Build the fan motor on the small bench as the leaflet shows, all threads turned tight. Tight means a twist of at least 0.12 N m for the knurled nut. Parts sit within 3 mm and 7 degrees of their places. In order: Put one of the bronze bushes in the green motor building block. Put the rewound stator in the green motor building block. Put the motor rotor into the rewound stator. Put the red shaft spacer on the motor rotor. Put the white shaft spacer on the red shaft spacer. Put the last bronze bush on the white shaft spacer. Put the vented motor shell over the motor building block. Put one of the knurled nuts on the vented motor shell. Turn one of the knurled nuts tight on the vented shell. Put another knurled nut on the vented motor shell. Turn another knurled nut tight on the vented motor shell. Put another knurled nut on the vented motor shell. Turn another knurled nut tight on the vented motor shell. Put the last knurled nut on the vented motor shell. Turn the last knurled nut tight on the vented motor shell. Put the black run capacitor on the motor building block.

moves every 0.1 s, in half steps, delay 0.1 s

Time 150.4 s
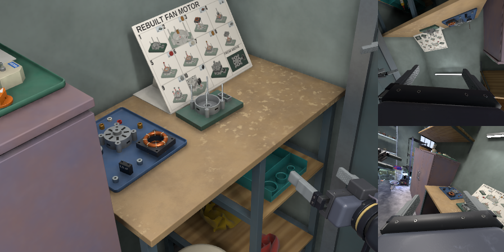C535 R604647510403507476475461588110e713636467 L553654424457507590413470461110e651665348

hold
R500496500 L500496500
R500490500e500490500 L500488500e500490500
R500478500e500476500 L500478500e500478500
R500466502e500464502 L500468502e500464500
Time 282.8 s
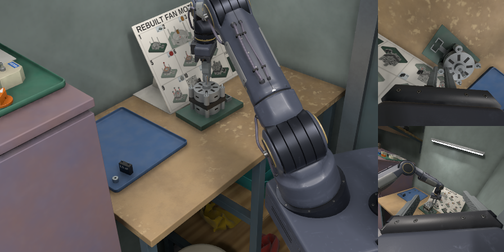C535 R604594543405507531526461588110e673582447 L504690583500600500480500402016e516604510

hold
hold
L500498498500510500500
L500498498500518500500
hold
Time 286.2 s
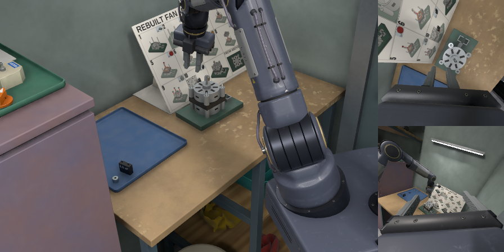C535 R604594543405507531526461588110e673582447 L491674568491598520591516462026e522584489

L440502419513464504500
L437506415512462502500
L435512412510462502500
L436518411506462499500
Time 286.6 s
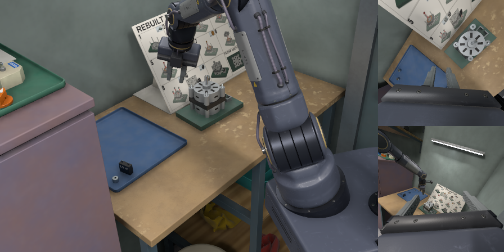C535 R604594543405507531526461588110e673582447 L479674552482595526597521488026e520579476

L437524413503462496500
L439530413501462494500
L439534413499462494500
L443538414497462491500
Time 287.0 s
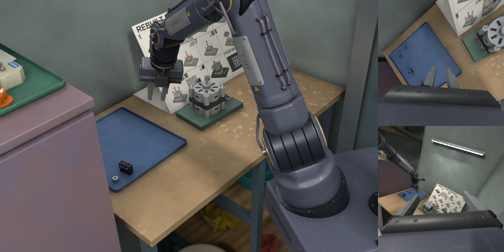C535 R604594543405507531526461588110e673582447 L466679534478594524597519516026e518578469

L448540419496464489500
L450544419494464487500
L452546423492466485500
L455546428493466483500
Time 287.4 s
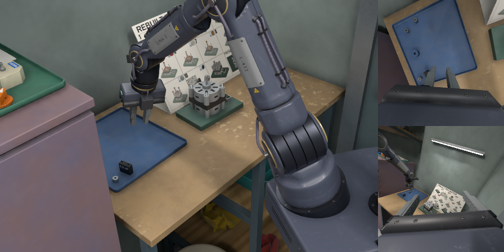C535 R604594543405507531526461588110e673582447 L454688517480597516591513540026e513581470

L457544428491466482500
L457542428491466482500
L462540435491470482500
L464538437493472483500
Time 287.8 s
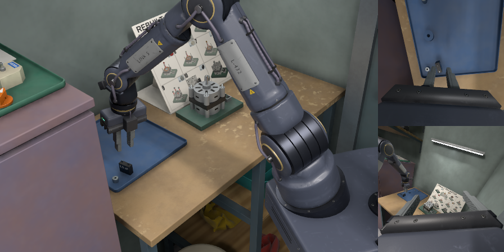C535 R604594543405507531526461588110e673582447 L445697502489599506580505560026e505587476

L473528453494478487500
L481518467496484489500
L492508485
L499500494500498500500
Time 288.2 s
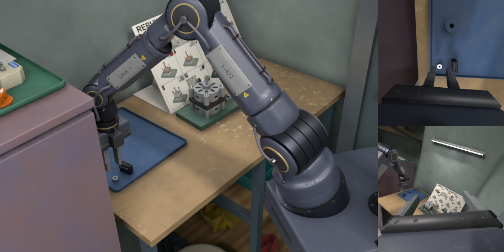C535 R604594542405507531526461588110e673582447 L439704492500600500569500573026e497594479

hold
hold
hold
hold
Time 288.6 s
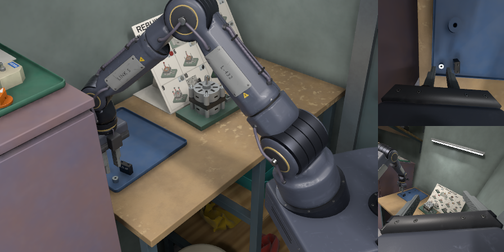C535 R604594543405507531526461588110e673582447 L438704492500600500568500573026e496594479

L504512499500498500500e498508512
L507526497
L507538497
L505542497500498500500
L502536498
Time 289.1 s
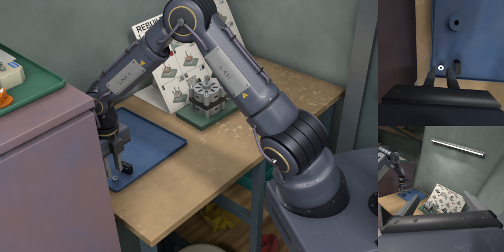C535 R604594543405507531526461588110e673582447 L439708492500600500567500574026e495596481

L502524500
L502510498
L502502498
hold
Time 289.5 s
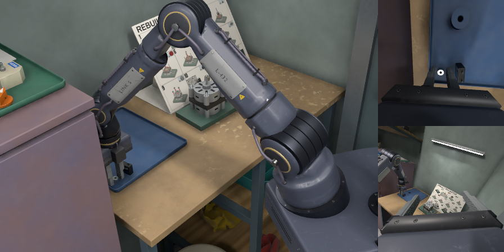C535 R604594543405507531526461588110e673582447 L439714491500600500567500574026e493599482

L502498500500500500484
hold
hold
L500498498
hold
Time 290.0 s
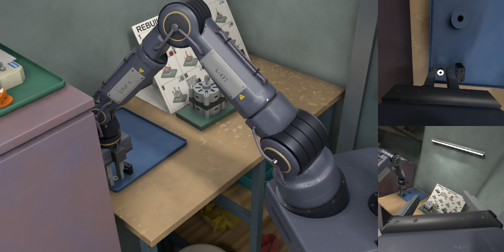C535 R604594543405507531526461588110e673582447 L439714492500600500567500574017e493599482

hold
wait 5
L504498499
hold
hold
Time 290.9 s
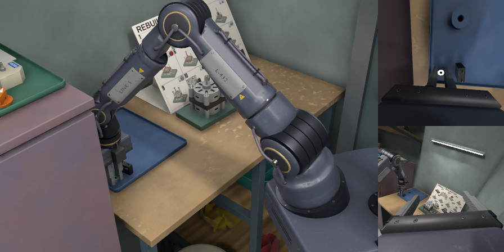C535 R604594543405507531526461588110e673582447 L439714491500600500567500574016e493599482

hold
L500480500501498504500
L503458505503496509500
L515434519508490515500
L530422537513484520500
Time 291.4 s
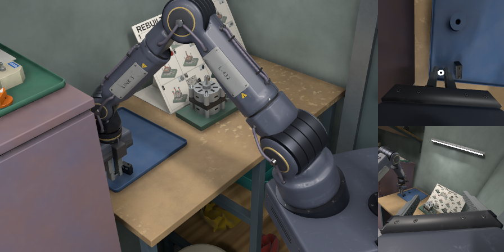C535 R603594543405507531526461588110e673582447 L440709492496600501565501576016e495596481

L546428556519480523500
L558440568521480522500
L568454578522480516500
L572464583521480509500
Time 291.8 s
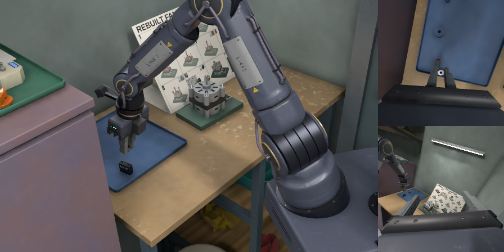C535 R604594543405507531526461588110e673582447 L449696504480597513554500584016e510584475

L575472585519480505500
L576476583518482499500
L576478581515482494500
L578478582512482490500e550494528
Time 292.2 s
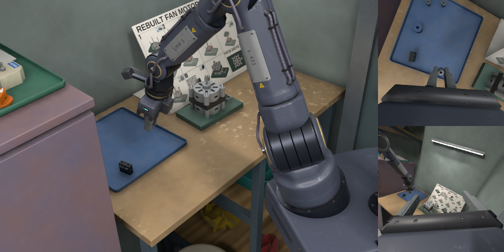C535 R604594543405507531526461588110e673582447 L464690522475594522542490590016e521579474

L580478580507482485500e551498537
L580476580501480480500
L579476576495480479500
L579476574491480478500
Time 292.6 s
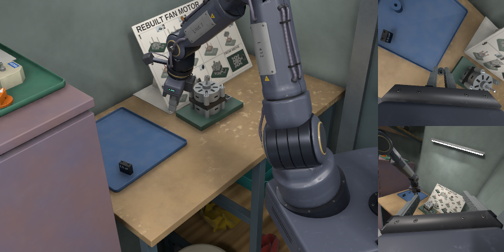C535 R604594543405507531526461588110e673582447 L481685538483596522527483595016e531578481

L579474574485480479500
L578474571481480479500
L569486562479482482500
L557502550480486487500
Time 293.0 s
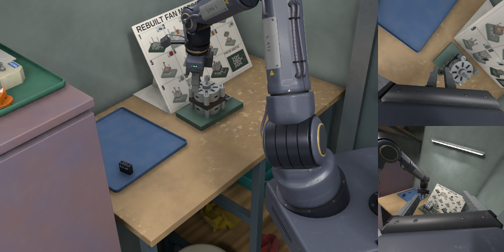C535 R604594543405507531526461588110e673582447 L497681553495599509511491599016e541582493

L534520528487490492500
L515528508493494495500
L502520498498498498500
hold
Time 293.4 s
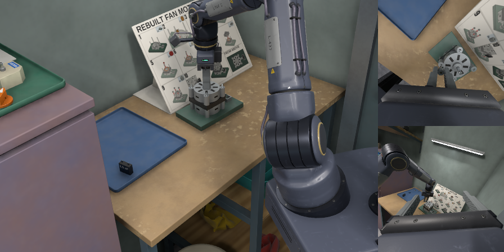C535 R604594543405507531526461588110e673582447 L503685559500600500504500600016e544589503

hold
hold
hold
hold
L498500498
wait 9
L497502495
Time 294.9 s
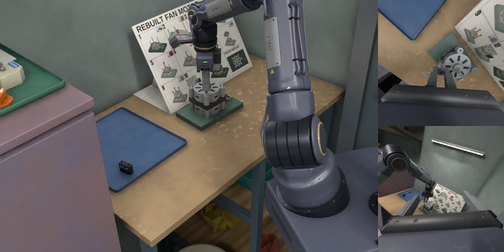C535 R604594543405507531526461588110e673582447 L503685559500600500505500600016e544589503

L497504495
L498508498
L500508498
L500510498
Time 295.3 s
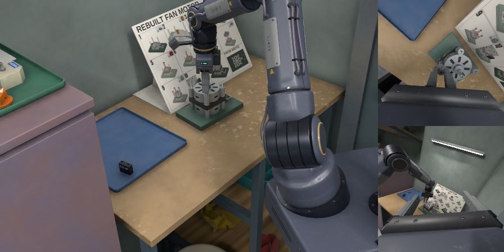C535 R604594543405507531526461588110e673582447 L502687559500600500505500600016e543589504

L498510498
L498510498
L500510498
L500510498
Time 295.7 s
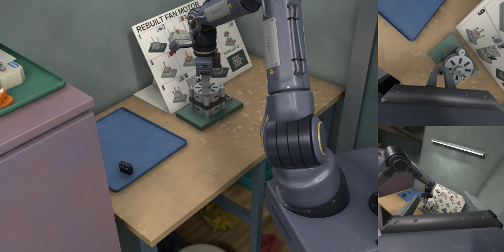C535 R604594543405507531526461588110e673582447 L502689559500600500505500600016e543590504

L498512498
L500510498
L500508498
hold
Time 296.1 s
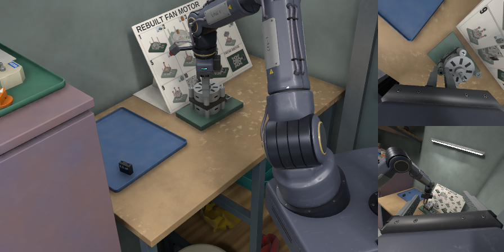C535 R604594543405507531526461588110e673582447 L502690559500600500505500600016e543591505

L498498498
hold
hold
hold
hold
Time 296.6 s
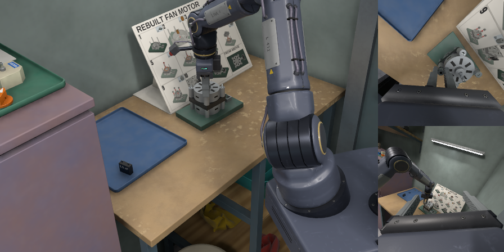C535 R604594543405507531526461588110e673582447 L502690559500600500505500600016e543591505

hold
L498498498500542500500
L498498498500584500500
L498498498500606500500
L499498496500606500500
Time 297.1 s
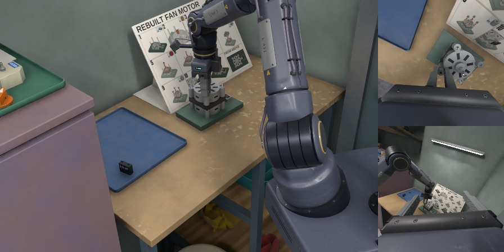C535 R604594543405507531526461588110e673582447 L502690559500600500541500591016e540590504

L499498496500606500500
L499498496500606500500
L499498496500608502500
L499498496500606502500e473498490
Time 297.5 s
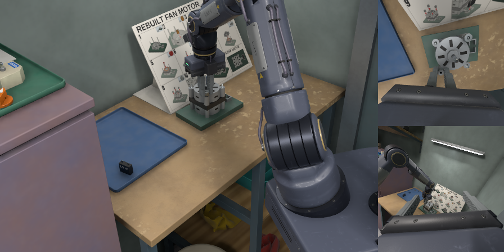C535 R604594543405507531526461588110e673582447 L503691559500600500592500538016e532589500

L497498495500608500500
L497498495500606500500
L497498495500606502500
L497498495500606502500
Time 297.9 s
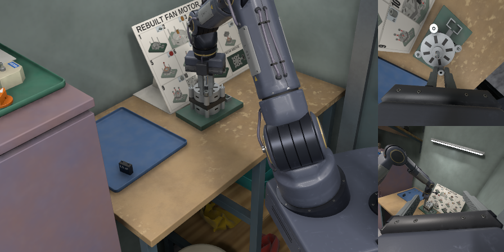C535 R604594543405507531526461588110e673582447 L503691559500600501593500464016e525588498

L497498495500608502500
L495498495500608502500
L495498495500606502500e477506492
L495498495500606502500
